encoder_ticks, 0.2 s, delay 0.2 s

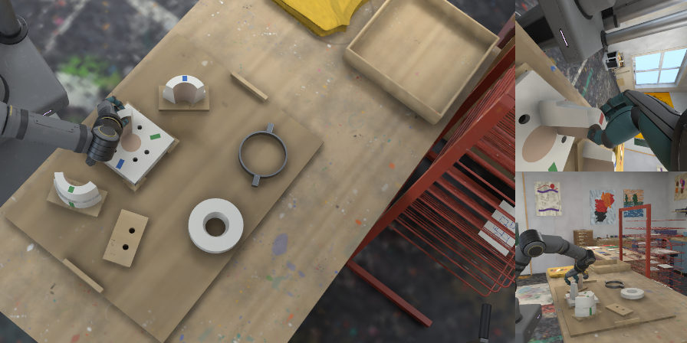R joints 31 41 69 102 9 73 -152, 339 251 117, 5 53 -85, -99 12 1, 20, tips 12 23 104, 17 56 105, 3 55 105. Torso joints 509. Base. Camera 1016 -78 1847, -20 28 -94, 58 80 12
2403,2515,2831,3210,2155,2879,322,20,12,23,104,17,56,105,3,55,105,509,0,0,2048

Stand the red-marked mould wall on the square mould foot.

2408,2516,2833,3210,2157,2880,319,31,12,17,104,17,62,105,3,62,105,509,0,0,2048
